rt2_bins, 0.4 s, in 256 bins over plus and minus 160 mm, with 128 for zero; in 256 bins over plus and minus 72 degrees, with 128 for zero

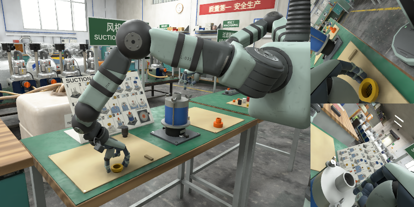R 481 -34 221, 21 21 -95, 65 70 30, 0, tips 18 37 69, 14 42 105, 5 37 62, -8 34 56. L 414 392 16, 0 0 -100, 4 100 0, 49, tips 13 -9 104, 20 -70 105, 5 -70 105, -8 -34 55. Base. Camera -164 769 416, 70 -67 -26, -69 -73 1

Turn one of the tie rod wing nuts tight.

0 128 128 128 128 128 128 72 124 92 148 128 157 126 128 128 128 128 128 128 128 128 128 128 128 128 101 128 128 128 128 128 128 128 128 128 128 128 128 128 128 128
